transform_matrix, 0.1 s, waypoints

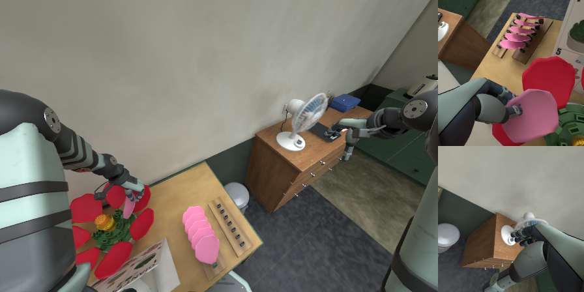R 454 -332 521, 0 0 -100, 100 0 0, 81, tips 13 -10 103, 18 89 104, 3 90 105, -11 90 102. L 392 360 253, -24 36 -90, -34 84 43, 0, tips 13 -36 104, 20 -47 106, 5 -44 106, -9 -36 47. Base. Camera 136 3 825, 71 2 -71, 3 -100 0
right matrix: 0.000 1.000 -0.002 0.454 1.000 0.000 0.000 -0.332 0.000 -0.002 -1.000 0.521; gripper: 0.081; thumb: 0.013 -0.010 0.103; index: 0.018 0.089 0.104; middle: 0.003 0.090 0.105; ring: -0.011 0.090 0.102
left matrix: -0.908 -0.341 -0.242 0.392 -0.410 0.838 0.360 0.360 0.080 0.426 -0.901 0.253; gripper: 0.000; thumb: 0.013 -0.036 0.104; index: 0.020 -0.047 0.106; middle: 0.005 -0.044 0.106; ring: -0.009 -0.036 0.047
base: 0.000 0.000 0.000

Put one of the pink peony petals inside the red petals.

right matrix: 0.000 1.000 -0.001 0.454 1.000 0.000 0.000 -0.331 0.000 -0.001 -1.000 0.521
left matrix: -0.910 -0.338 -0.241 0.392 -0.409 0.832 0.374 0.361 0.074 0.439 -0.895 0.248; thumb: 0.014 -0.047 0.100; index: 0.019 -0.041 0.104; middle: 0.005 -0.036 0.102; ring: -0.009 -0.035 0.048
